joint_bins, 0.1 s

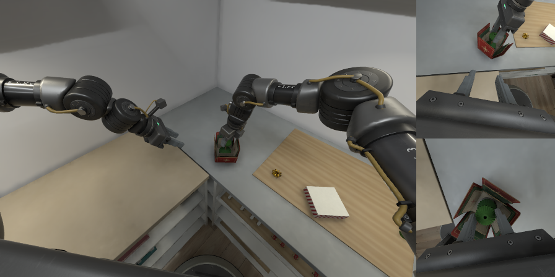R joints 96 1 -113 69 -59 11 -70, 617 -5 898, 12 17 -98, 79 -61 -1, 42. L joints 107 52 -114 128 -38 -12 -72, 505 180 999, 38 -51 -77, -80 -60 0, 45. Torso joints 728. Base. Camera 129 11 1424, 68 10 -73, 14 -99 0

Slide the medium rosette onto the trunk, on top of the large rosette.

127 128 128 128 129 127 128 90 128 128 128 128 128 128 129 105 128 128 128 128
